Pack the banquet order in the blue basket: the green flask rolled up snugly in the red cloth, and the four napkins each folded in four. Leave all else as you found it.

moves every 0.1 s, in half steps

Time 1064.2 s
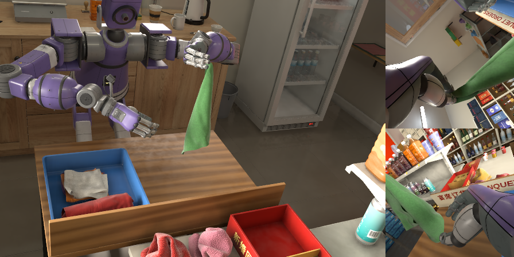C531 R493674540578544545550500413035t515522624i521571625m504572626r487572622e370661555 L532620552553489416585500553000t514459625i520449626m504454625r488453621e565648663

L500500500
hold
hold
hold
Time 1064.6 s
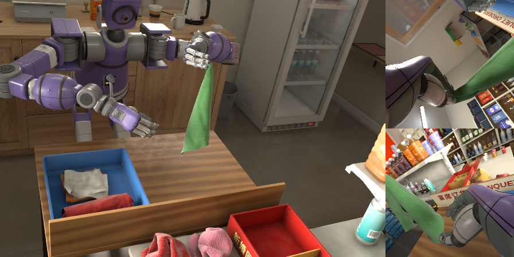C531 R493674540578544545550500413035t515522624i521571625m504572626r487572622e370661555 L532620552553489416585500553000t514459625i520449626m504454625r488453621e565648663

hold
Re500502500 L513512488509506505500e499490504
L525522474516512509500
L531524471521514510500
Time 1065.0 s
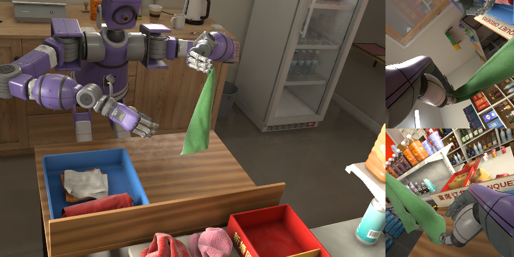C531 R493674540578544545550500413035t515522624i521571625m504572626r487572622e370662555 L535623548549498413587500549000t514459625i520449626m504454625r488453621e565647663

L527526475521512510500
L523526483521512510500
L522528487521512510500
L519528493521512510500
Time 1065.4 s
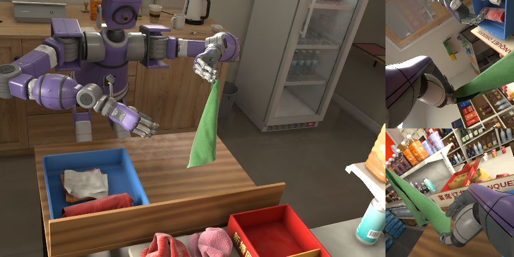C531 R493674540578544545550500413035t515522624i521571625m504572626r487572622e370662555 L539630545541514410591499541000t514459625i520449626m504454625r488453621e565645663

L515528497519512511500
L509530505516510509500
L508534509515508507500
L505534515515508505500
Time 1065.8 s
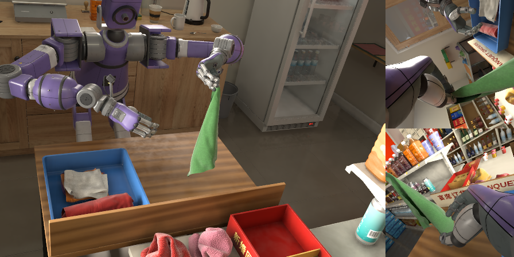C531 R493674540578544545550500413035t515522624i521571625m504572626r487572622e370662555 L541637546534527410594500535000t514459625i520449626m504454625r488453621e565646663

L504534517513508503500
L501528517510506504500
L497526519512504505500
L493518520510504504500
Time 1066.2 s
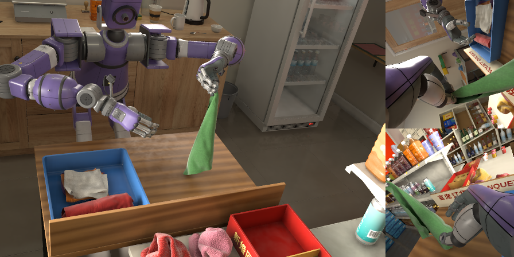C531 R493674540578544545550500413035t515522624i521571625m504572626r487572622e370662555 L541642549529534410595500531000t514459625i520449626m504453625r488453621e565648666

L492516522509504502500
L491514526506502502500
L489514528506502502500
L488512529507504501500
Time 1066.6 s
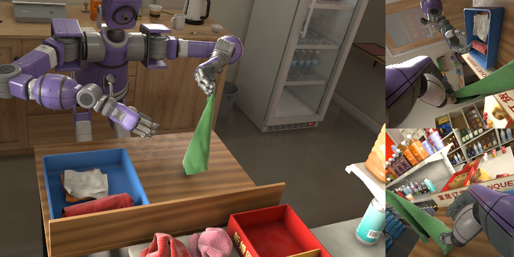C531 R493674540578544545550500413035t515522624i521571625m504572626r487572622e370662555 L539646555527539412596500529000t514459625i520449626m504453625r488453621e565649670

L488510529507504501500
L488506529506502502500
L488506529
L488506529503500503500
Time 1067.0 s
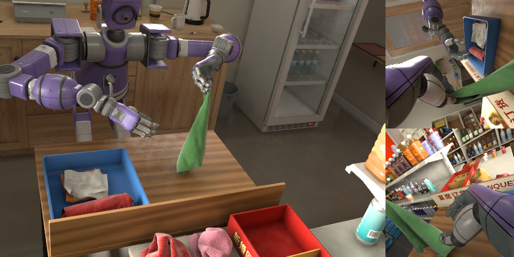C531 R493674540578544545550500413035t515522624i521571625m504572626r487572622e370662555 L536647561525542413596500528000t514459625i520449626m504453625r488453621e565649674

L488506529
L488504529503500500500
L491502526
L493500518
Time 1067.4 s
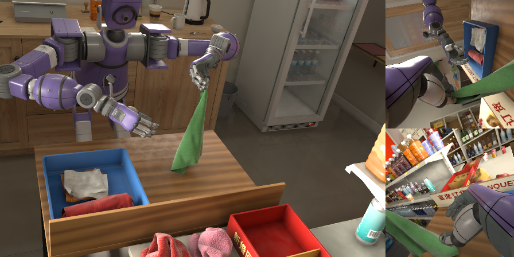C531 R493674540578544545550500413035t515522624i521571625m504572626r487572622e370662555 L534648566525543414596500528000t514459625i520449626m504453625r488453621e564650680

hold
hold
hold
hold
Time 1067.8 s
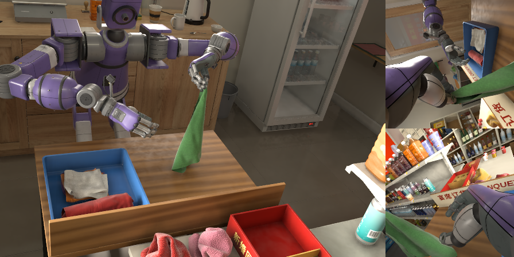C531 R493674540578544545550500413035t515522624i521571625m504572626r487572622e370662555 L534648567525544414596500528000t514459625i520449626m504453625r488453621e564650680

hold
hold
hold
hold
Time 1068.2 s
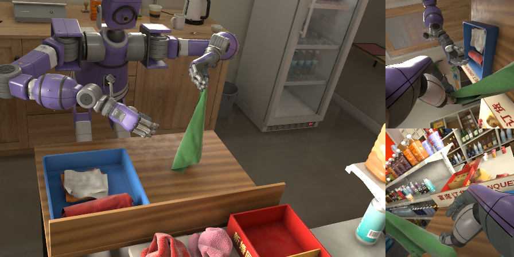C531 R493674540578544545550500413035t515522624i521571625m504572626r487572622e370662555 L534648567525544414596500528000t514459625i520449626m504453625r488453621e564650680

hold
hold
hold
hold
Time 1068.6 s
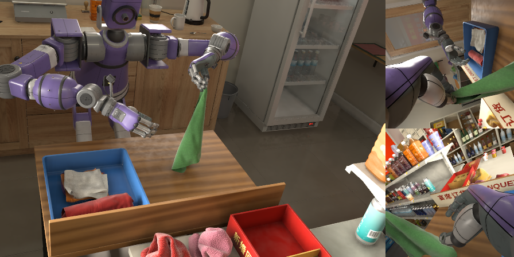C531 R493674540578544545550500413035t515522624i521571625m504572626r487572622e370662555 L534648567525544414596500528000t514459625i520449626m504453625r488453621e564650680

hold
hold
hold
hold
hold
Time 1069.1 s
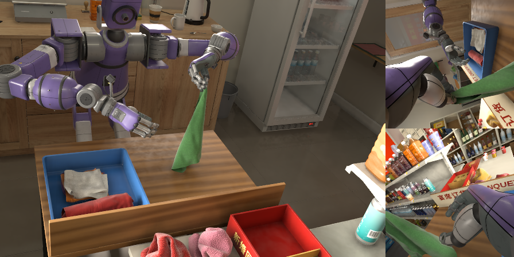C531 R493674540578544545550500413035t515522624i521571625m504572626r487572622e370662555 L534648567525544414596500528000t514459625i520449626m504453625r488453621e564650680

hold
hold
hold
hold
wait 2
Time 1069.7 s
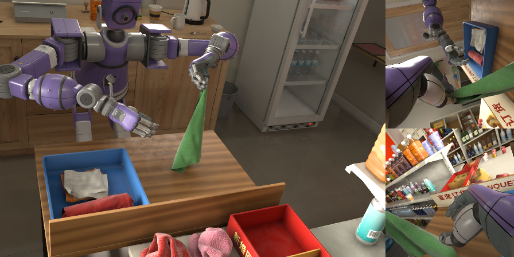C531 R493674540578544545550500413035t515522624i521571625m504572626r487572622e370662555 L534648567525544414596500528000t514459625i520449626m504453625r488453621e564650680

R511518515501504498500t500505500i500496500m500494500r500495500
R521538531503510497500
R526546541503512497500i500496500
R525542538501512496500t500504499m500499499
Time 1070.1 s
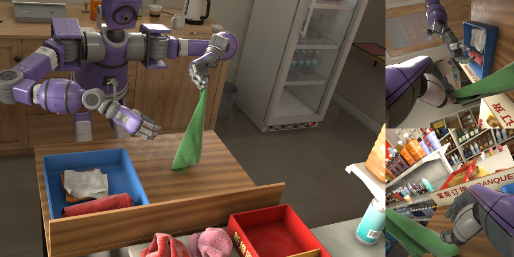C531 R497680544581543541546500411025t515526624i521568625m504567626r487567622e372668556 L534648567525544414596500528000t514459625i520449626m504453625r488453621e564650680

R525540535502512494500t500501500
R524540534502512494500t500504499i500498499m500498499
R523536531501512496500t501510498i500495499m500496500
R523534531501512496500t501515496i499492498m500495499
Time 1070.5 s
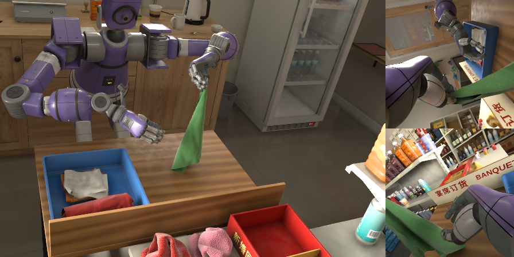C531 R502688551585539535538500407018t515531623i521565624m504565625r487567622e378683558 L534648567525544414596500528000t514459625i520449626m504453625r488453621e564650680

R523532531501512496500t500496501i500502501m500502501
R523532531501512496500
R522528530501512496500e530550521
R522526530501510496500
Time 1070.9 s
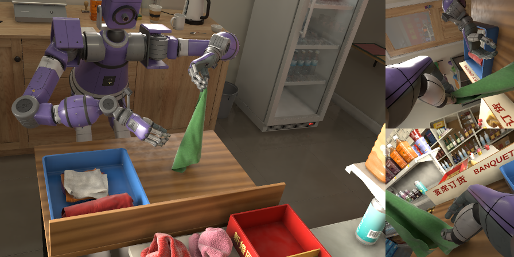C531 R507694557589536528530500405022t515529624i521566625m504566625r487567622e384695563 L534648567525544414596500528000t514459625i520449626m504453625r488453621e564650680

R523526528501510496500
R522526527501508496500
R520524526501508498500
R520522526501508498500
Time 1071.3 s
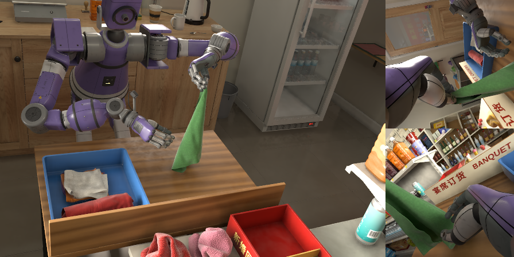C531 R511699563591534523524500403023t515528624i521566625m504566626r487567622e389704568 L534648567525544414596500528000t514459625i520449626m504453625r488453621e564650680

R522520524500508497500
R521518521501508496500
R520514517501506496500
R519512514501506498500
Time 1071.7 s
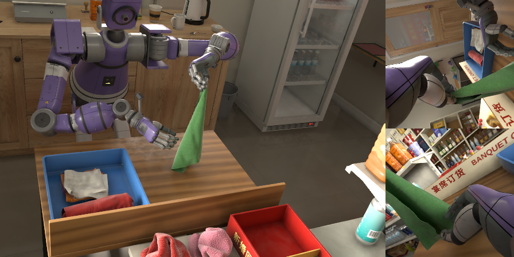C531 R516703567593531518519500402023t515528624i521566625m504566626r487567622e395710574 L534648567525544414596500528000t514459625i520449626m504453625r488453621e564650680

R519510511e521508510
R521508510e520502504
R519506506
R518506507
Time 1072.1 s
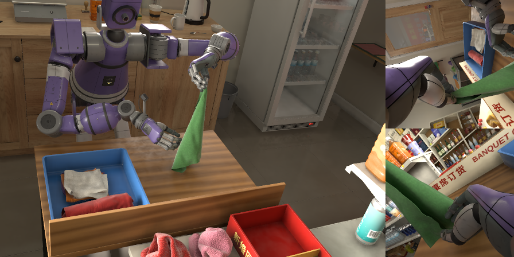C531 R520704569594531516517500402023t515528624i521566625m504566626r487567622e400712576 L534648567525544414596500528000t514459625i520449626m504453625r488453621e564650680

R516506506
R516506506
R516504506
R515504507
